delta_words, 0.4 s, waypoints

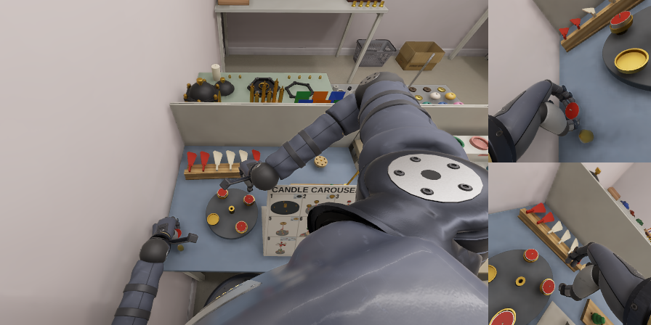R 10 657 367, -1 100 -2, -26 2 97, 44, tips 15 17 124, 24 76 126, 6 76 125, -10 40 66, -22 39 60. L -256 796 223, 0 100 0, 27 0 -96, 32, tips 15 -23 124, 24 -70 125, 6 -70 125, -9 -40 64, -21 -39 58. Base. Head -35 55. Camera 1575, 0 82 57, 100 0 0

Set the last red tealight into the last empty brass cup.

R tipaway 0 open 1t500500500i500500500m500500500l500500500 L right 19 up 29 away 7 cw 2 close 15t501490498i499507499m500505499r500500496l501500497 B500500500 E501500
